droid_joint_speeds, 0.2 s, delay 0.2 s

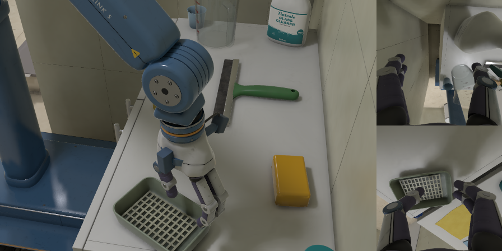R joints 123 41 73 -29 -42 18, 561 -523 73, 6 -2 -100, 83 -55 6, 58, tips 0 -39 146, 12 37 148, -12 37 148. L joints 125 0 67 0 -57 90, 658 225 180, 0 0 -100, 0 -100 0, 126, tips 0 75 145, 12 -74 147, -12 -74 147. Torso joints 745. Camera 637 -953 615, -13 74 -66, 98 18 0

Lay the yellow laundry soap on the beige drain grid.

[-0.21, -0.29, -0.22, 0.49, 0.06, 0.47, 0.08, 0.000, -0.005, 0.002, 0.000, 0.000, 0.000, 0.000, 0.000, 0.000, 0.02, 0.00, 0.03, 0.00, 0.01, 0.00, 0.00, 0.000, 0.000, 0.000, 0.000, 0.000, 0.000, 0.000, 0.000, 0.000, 0.000]
